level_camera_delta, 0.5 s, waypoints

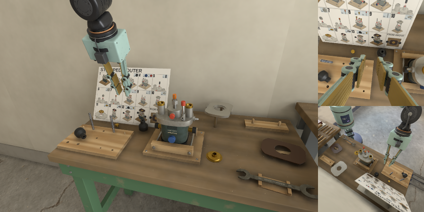R -164 268 700, 5 92 38, 95 8 -31, 29. Base. Camera 1276, -3 45 89, 100 6 0

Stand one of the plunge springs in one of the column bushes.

R418601524514469489500 B500500500
